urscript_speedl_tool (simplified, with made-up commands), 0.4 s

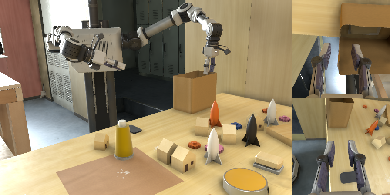R -120 166 1113, 81 41 41, 52 -20 -83, 26. L 336 248 1393, -7 99 8, -74 0 -67, 40. Camera 1225, -1 27 96, 100 3 0

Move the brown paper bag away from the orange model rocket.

right: speedl(in_tool([0.001, -0.001, 0.000, 0.00, 0.00, 0.00]), a=5)
right: rq_move(187)
left: speedl(in_tool([0.039, -0.007, -0.166, 0.00, 0.00, 0.00]), a=5)
left: rq_move(95)
